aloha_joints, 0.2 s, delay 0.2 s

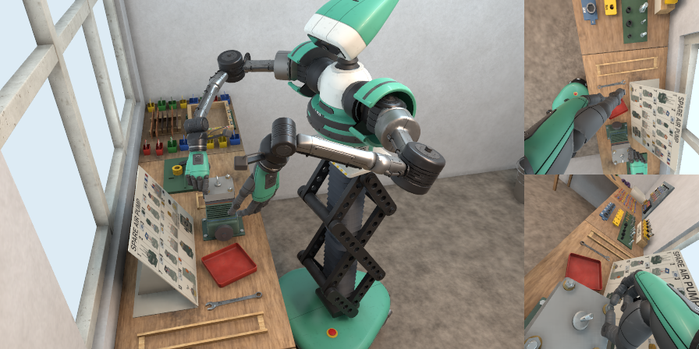R joints 91 42 -105 94 105 -40 -26, 491 -62 195, 0 0 -100, 35 94 0, 2, tips 18 34 106, 18 58 108, 7 44 66, -10 40 59, -21 40 53. L joints 95 71 -71 90 -69 91 -49, 502 301 451, 32 -85 -41, 8 -41 91, 10, tips 69 -88 87, 29 -109 120, 5 -116 127, -18 -110 121, -41 -93 104. Torso joints 382. Base. Camera 768 1110 1057, -32 -77 -56, -91 40 -4
[1.650, 1.245, -1.247, 1.564, -1.203, 1.584, -0.858, 0.10, 0.069, -0.088, 0.087, 0.029, -0.109, 0.120, 0.005, -0.116, 0.127, -0.018, -0.110, 0.121, -0.041, -0.093, 0.104, 1.582, 0.737, -1.833, 1.643, 1.825, -0.703, -0.455, 0.02, 0.018, 0.034, 0.106, 0.018, 0.058, 0.108, 0.007, 0.044, 0.066, -0.010, 0.040, 0.059, -0.021, 0.040, 0.053, 0.382, 0.000, 0.000, 0.000]

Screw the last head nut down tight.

[1.649, 1.247, -1.247, 1.567, -1.203, 1.584, -0.857, 0.10, 0.068, -0.087, 0.087, 0.029, -0.110, 0.120, 0.005, -0.117, 0.127, -0.018, -0.110, 0.121, -0.041, -0.093, 0.105, 1.625, 0.767, -1.887, 1.851, 1.144, -0.716, 0.621, 0.00, 0.019, 0.043, 0.101, 0.020, 0.047, 0.102, 0.007, 0.045, 0.063, -0.011, 0.042, 0.056, -0.021, 0.040, 0.052, 0.382, 0.000, 0.000, 0.000]
